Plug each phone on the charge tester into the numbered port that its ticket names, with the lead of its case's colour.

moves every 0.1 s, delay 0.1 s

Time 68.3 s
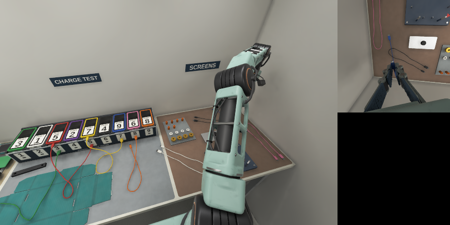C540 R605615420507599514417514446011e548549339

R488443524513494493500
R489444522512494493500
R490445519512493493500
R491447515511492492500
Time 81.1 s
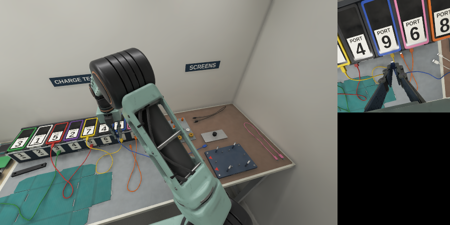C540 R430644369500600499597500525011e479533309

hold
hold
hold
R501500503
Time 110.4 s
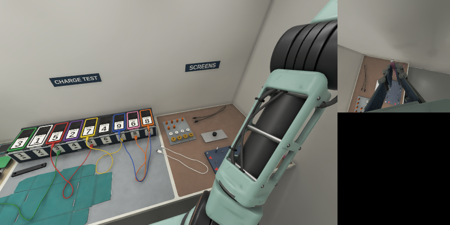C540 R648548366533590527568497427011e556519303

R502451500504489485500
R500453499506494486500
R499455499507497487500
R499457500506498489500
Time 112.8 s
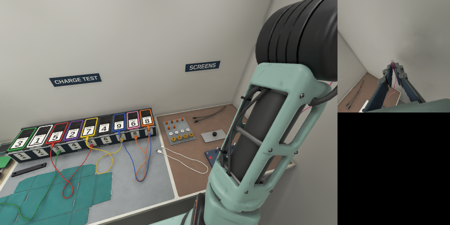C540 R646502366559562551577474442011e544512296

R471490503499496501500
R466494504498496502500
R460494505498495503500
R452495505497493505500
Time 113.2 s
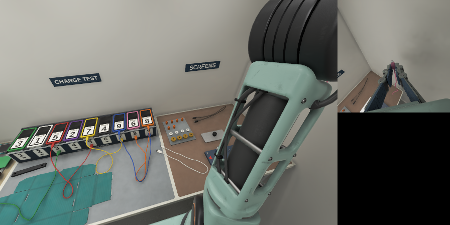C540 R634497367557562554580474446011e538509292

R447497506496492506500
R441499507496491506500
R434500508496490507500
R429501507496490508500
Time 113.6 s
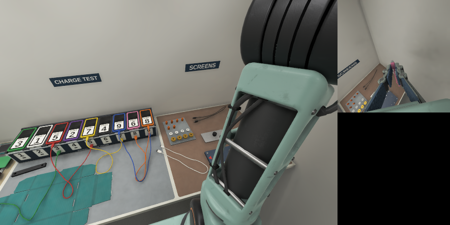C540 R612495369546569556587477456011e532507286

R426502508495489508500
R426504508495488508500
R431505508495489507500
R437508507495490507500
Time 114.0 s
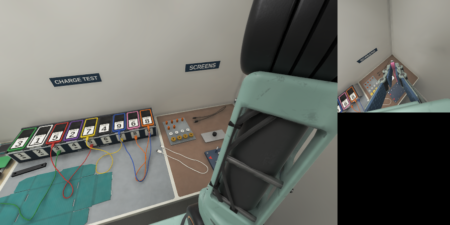C540 R581496372530576558595485472011e529506280

R443510507494491507500
R449515507493492507500
R455520507492493506500
R462523506491494505500
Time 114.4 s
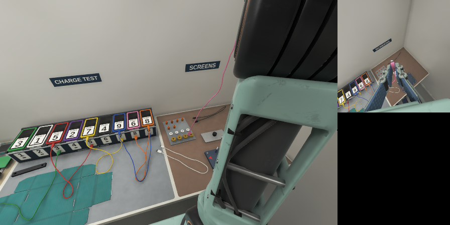C540 R556500375515583554599492485011e526506281

R468523505491495504500
R474528505490496504500
R480534504489497503500
R487536503489498502500
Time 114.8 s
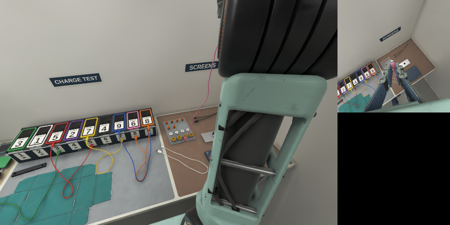C540 R541511378506590542600496494011e523507284

R491537500489499502500
R485544484488497501500
R476552465487494501500
R471555453486492501500
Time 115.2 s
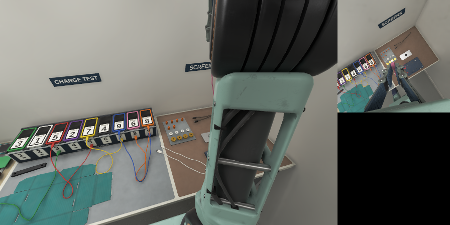C541 R535528376502597526600498497011e522506283

R471556452485492501500
R469558455486492500500
R466560456488492500500
R463560461492493500500
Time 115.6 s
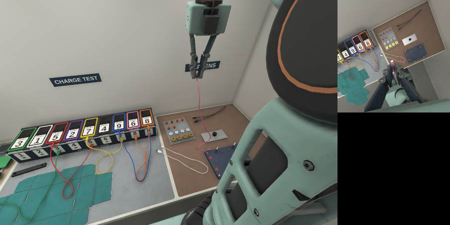C540 R522553356500600507600499509011e530504266

R459561468497494500500e516502485
R454562475499494500500
R451561482500495501500
R450560492500496501500
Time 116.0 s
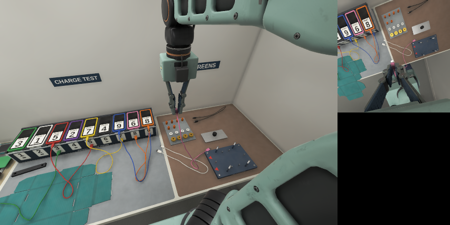C540 R505580342502600500598498520011e536505261

R450558501500496501500
R451557513500497502500
R451557523
R454554533500499501500
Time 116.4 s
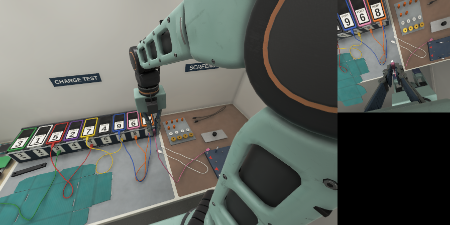C540 R483606342501600500597499525011e523505271

R456552541
R458549545
R459548546
R466543545e459535541
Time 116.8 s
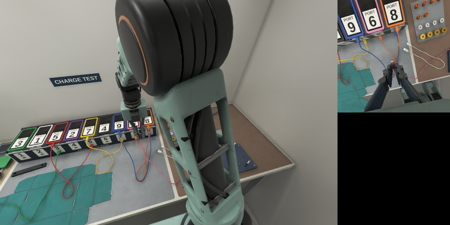C540 R466626354502600498596499526011e498513292

R474536541
R484525532
R493514522
R498506512
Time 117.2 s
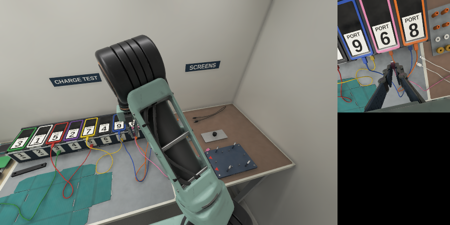C540 R452645372502600499596499526011e484527307

hold
hold
hold
hold
R499498504
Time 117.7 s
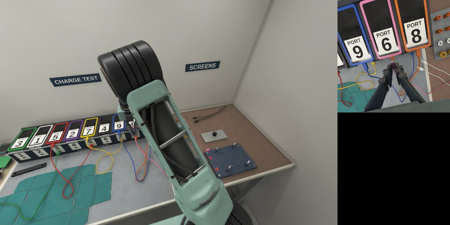C540 R451646376501600500596500526011e483529309

R498496507500501501500
R498497507
R499499505
R499500505
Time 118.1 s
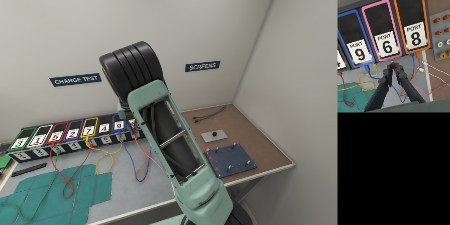C540 R450645378500600500597500525011e483530310

R498500507
R498500508
R498500508
R498500510
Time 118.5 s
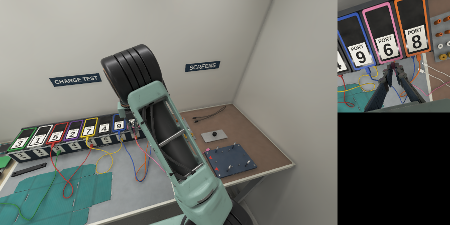C540 R450645380500600499597500526011e483532312

R498500511
R498500510
hold
hold
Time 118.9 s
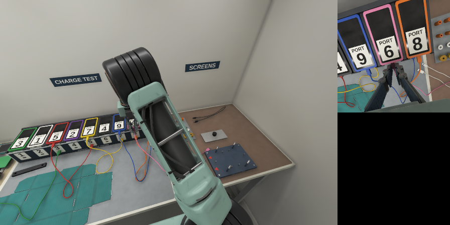C540 R449645381500600498597500526011e482533314

R500500504
R501500500503500500510
R501499500502500500509
R501499500
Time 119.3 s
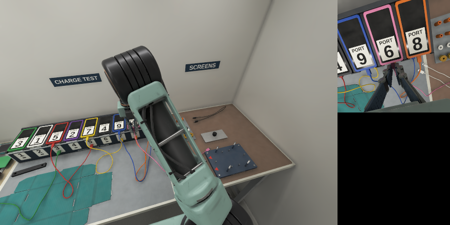C540 R449645381500600499597500526011e482532312

hold
R500500499
R502494499500501500500
R507487499500502500500
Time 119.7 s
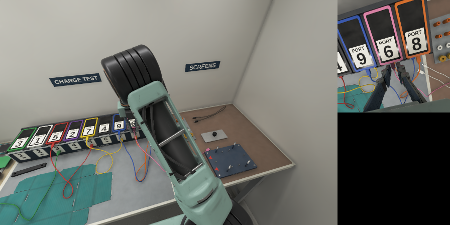C540 R450645381500600500597500526020e483531312

R521485496500508500500
R537487492500514500500
R550493489500518500500
R556497489500521500500
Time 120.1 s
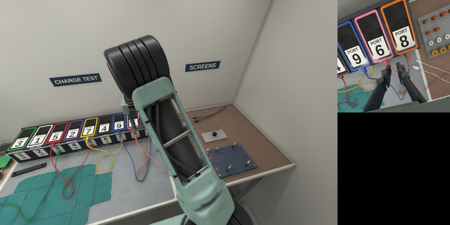C540 R459639379500600500599500514020e488526308

R558499488499522500500
R559499487499522500500
R559500487500522499500
R558500488500522499500
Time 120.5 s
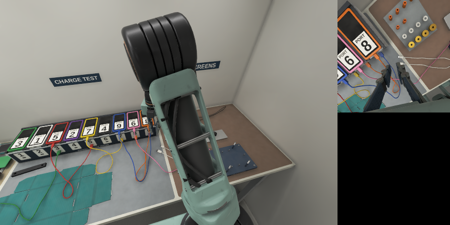C540 R484639374499600500598501482020e498518303

R558500488499521499500e514492493
R558500488499521499500
R557500487499522499500
R558500487500522499500
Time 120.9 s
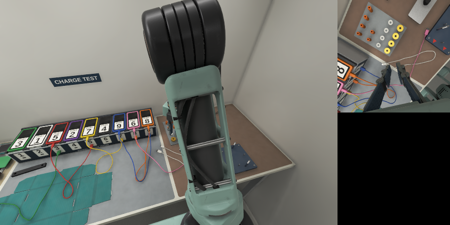C540 R509639369499600500587501451020e505514299

R558501487500522499500
R557503488500521500500
R551511489500519500500
R544522490499516499500
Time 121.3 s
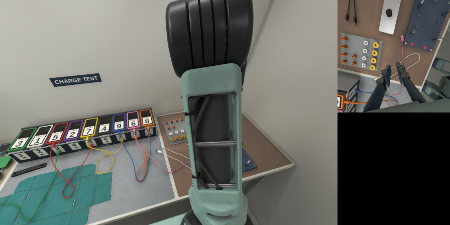C540 R535639363499600500567501425020e513513299

R529534494499511499500
R514540498500505499500
R505533499500502499500
R501522499
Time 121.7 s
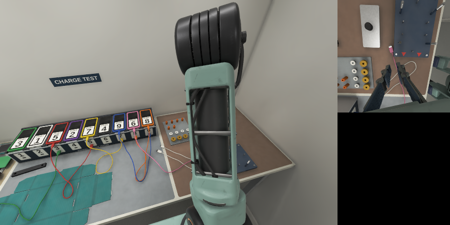C540 R548653360499600500553500415020e516518311

R499511500
hold
hold
hold
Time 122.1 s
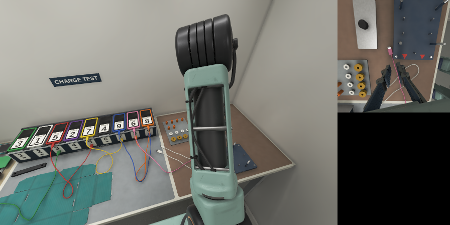C540 R548659360500600500552500415020e516521315

R498505498500499500497
R496512497
R494521496
R494527495
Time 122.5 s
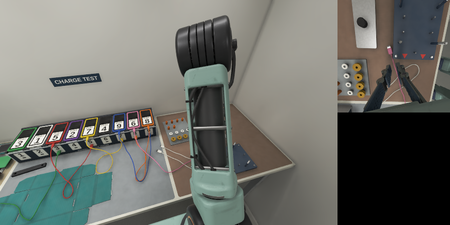C540 R548660360500600500553500415018e516522316

R496524497
R499516499
R500507500
hold
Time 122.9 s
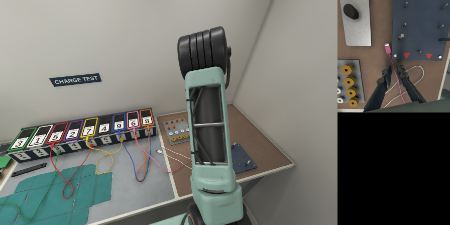C540 R546671358500600500553500415017e518526322

hold
hold
R500500500500499500483
hold
hold
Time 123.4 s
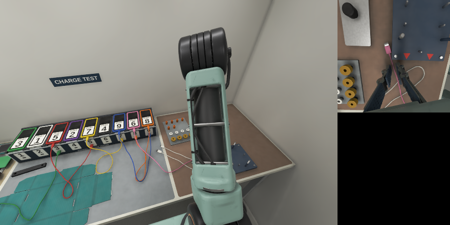C540 R546671358500600500553500415017e518526322

hold
hold
hold
R497498501
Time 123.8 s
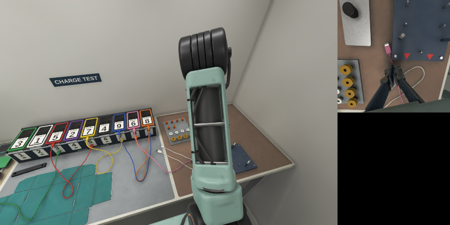C540 R546671358500600500554500416002e518526322

R491493503
R484491504500504500500
R477495506500509500500
R474499507500512499500
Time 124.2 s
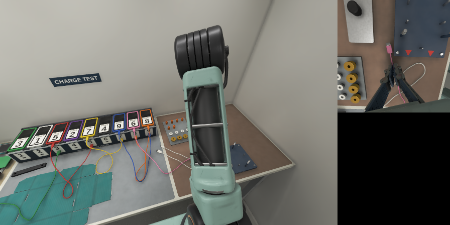C540 R542669359500600500552500414002e515525321

R473502507500514499500
R476502506500513500500
R481502505501511501500
R488501503501507501522
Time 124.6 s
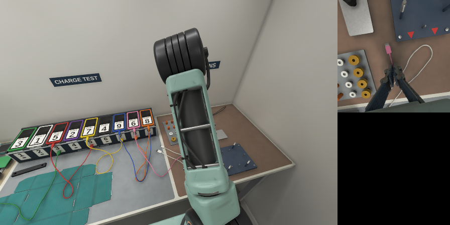C540 R531669362501600500534499406002e505527320

R495501501500503500500
R498500501
hold
hold
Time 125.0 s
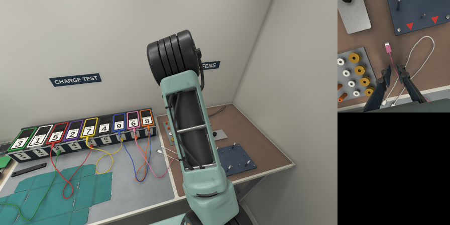C540 R527669363500600500528500404024e503527319

R501500500
R504497500500501500500
R509490501e501497496
R518479503500502500500e504492492
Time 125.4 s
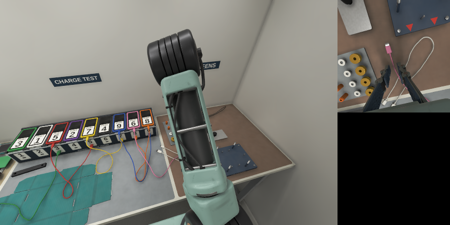C540 R529668363500600500527500404024e503527319

R528469505500504500500e510488488
R530468505500505500500e511489488
R523476503e508493492
R513486502500501500500
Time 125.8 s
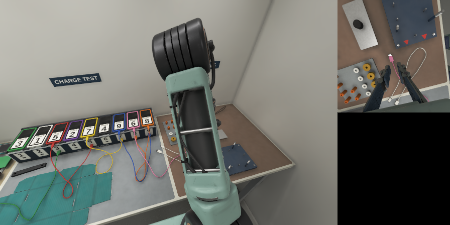C540 R540656365500600500522500402024e506522315

R505494501500501500500
hold
R500501500
hold
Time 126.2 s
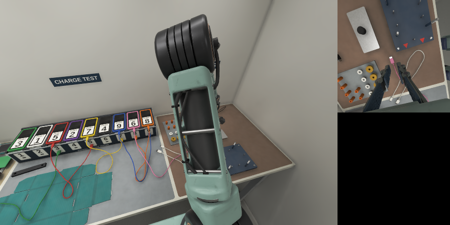C540 R542653365500600500521500402024e508521313

R499504501500499500504
R498510501500498500500
R498521502499497500500
R498532503500496500500
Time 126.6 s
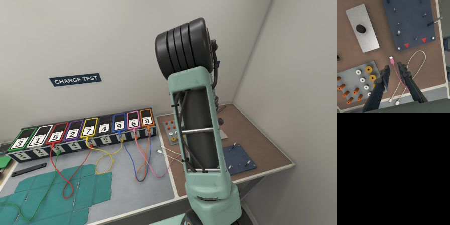C540 R541657366500600500523500403028e508522315

R498534503500495500500
R499525502
R500514501
R500506500
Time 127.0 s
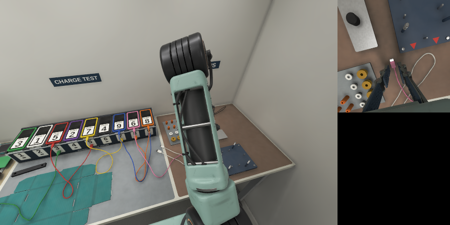C540 R541669367500600499528499404028e509529324

hold
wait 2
R500500500
R500502500
R500503500
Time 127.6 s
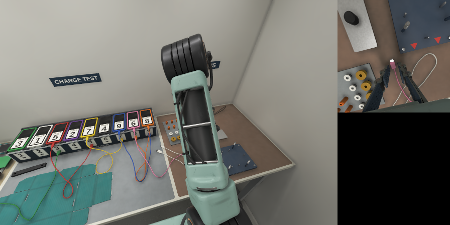C540 R541670367500600500528500404028e509530325

R500505500
R500505500
R500500500
hold
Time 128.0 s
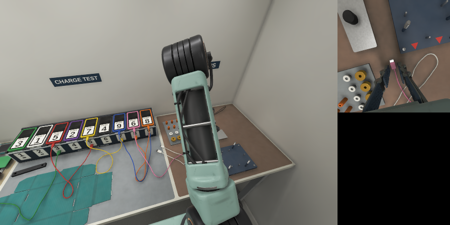C540 R541671367500600500528500404028e510530326

hold
hold
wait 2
R500501500500500500472
hold
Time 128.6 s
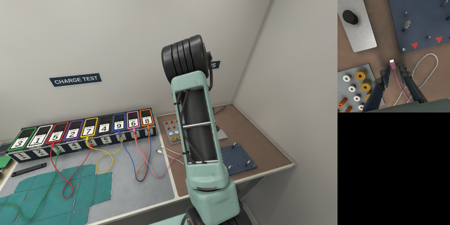C540 R541671367500600500528500404028e510530325

hold
R500501500
hold
hold
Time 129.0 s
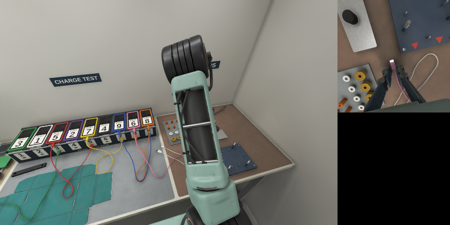C540 R541671367500600500528500404015e510530325

hold
hold
R500494499
R499485499
R497473497501499500500
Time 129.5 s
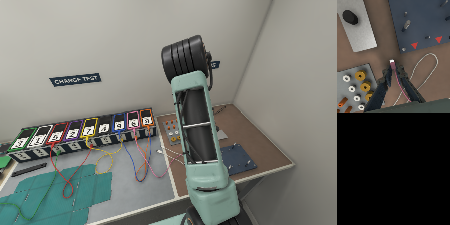C540 R541670367500600500528500404014e510530324

R493465494500497500500
R485466487500492500500
R476473480500486499500
R465478471499480499500
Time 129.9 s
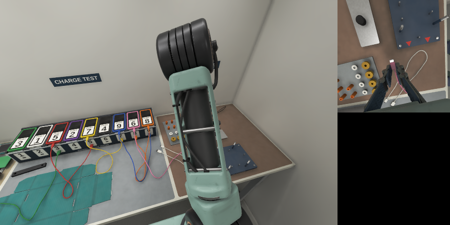C540 R537657364500600501533501406014e508521313

R458481466499475500500
R456482465499473500500
R454483465499473500500
R451484466499473500500
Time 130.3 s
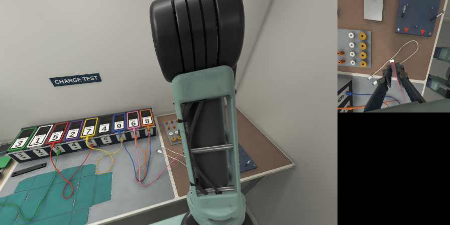C540 R523649352501600501560501420014e508511293

R449487468499473501500
R446490471499474501500
R444493475499475500500
R441495477499475500500
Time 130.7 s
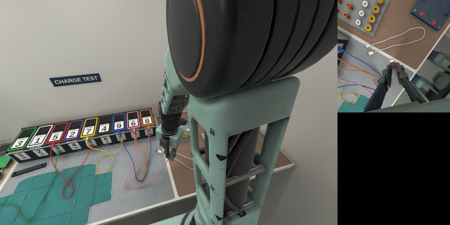C540 R498642336501600501589500455014e513506279

R439497480499476501500
R437499482499477501500
R436500486499478501500
R435500492499480501500
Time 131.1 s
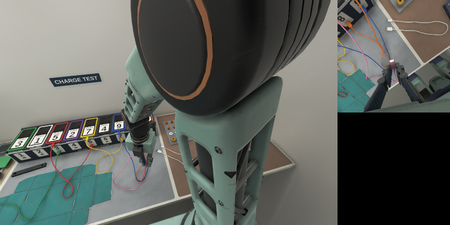C540 R472641326502600501599499490014e507507277

R435501499499482501500e461513506
R435503509499486501500
R436504518500490502500
R439506528500493502500
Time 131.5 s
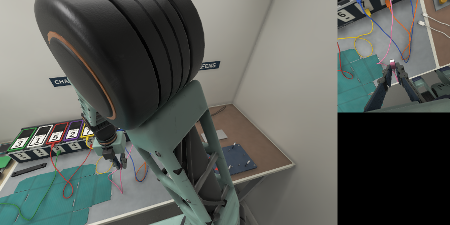C540 R444641325502600500599498517014e491513279

R444507536500495501500
R452509545500497501500
R464511551
R476516554500500502500
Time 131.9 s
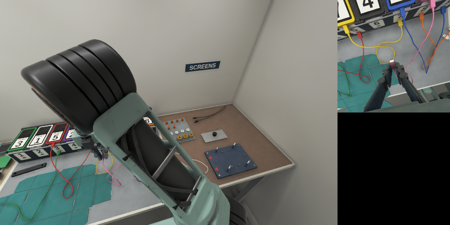C540 R420644339502600500597498525014e473526289

R484522551
R491529539501500501500
R495533526
R498528515
